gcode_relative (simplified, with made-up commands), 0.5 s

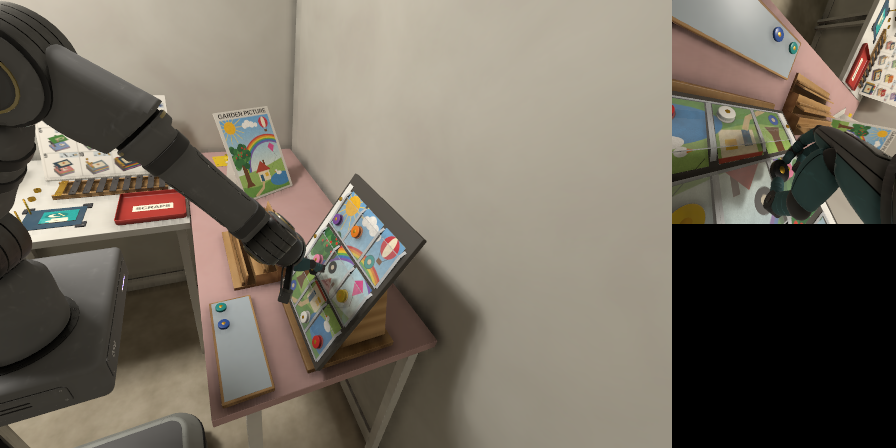R 538 -1 163, 83 1 -56, -32 82 -47, 11, tips 14 22 91, 14 55 92, 6 37 60. Base. Camera 333 -450 611, 39 73 -56, 91 -40 11

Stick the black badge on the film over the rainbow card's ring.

G91 G1 X26.0 Y-3.5 Z-1.4 A0.2 B-3.0 C0.4 S10.4
M100 (thumb) 1.2 -0.4 0.3
M100 (middle) 0.0 -0.1 1.4
